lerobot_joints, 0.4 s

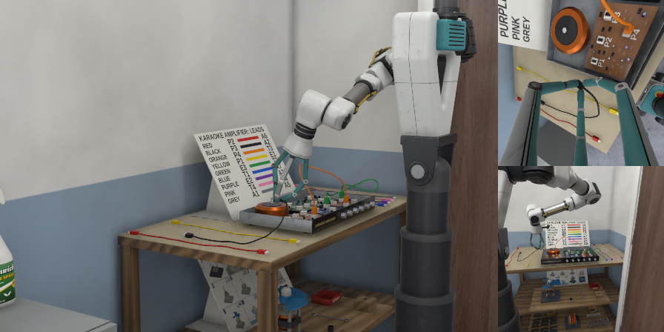R joints 80 47 -117 132 37 -74 -65, 489 -125 942, 39 0 -92, -89 27 -37, 12, tips 0 -13 197, 10 4 199, -11 6 199. Torso joints 496. Base. Camera -606 1649 1345, 55 -82 -15, -83 -56 0
{"j1.pos": 79.5, "j2.pos": 46.5, "j3.pos": -116.5, "j4.pos": 131.9, "j5.pos": 36.5, "j6.pos": -73.5, "j7.pos": -64.9, "grip.pos": 7, "thumb_x.pos": 0.0, "thumb_y.pos": -12.7, "thumb_z.pos": 197.5, "index_x.pos": 10.5, "index_y.pos": 4.3, "index_z.pos": 198.6, "middle_x.pos": -11.3, "middle_y.pos": 6.0, "middle_z.pos": 198.7, "t1.pos": 495.7, "forward.pos": 0.0, "left.pos": 0.0, "turn_left.pos": 0.0}

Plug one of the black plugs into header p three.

{"j1.pos": 77.3, "j2.pos": 44.8, "j3.pos": -122.4, "j4.pos": 120.1, "j5.pos": 19.3, "j6.pos": -64.1, "j7.pos": -75.4, "grip.pos": 0, "thumb_x.pos": 0.0, "thumb_y.pos": -12.8, "thumb_z.pos": 197.5, "index_x.pos": -3.6, "index_y.pos": 2.3, "index_z.pos": 194.4, "middle_x.pos": 2.5, "middle_y.pos": 4.4, "middle_z.pos": 194.6, "t1.pos": 496.1, "forward.pos": 0.0, "left.pos": 0.0, "turn_left.pos": 0.0}
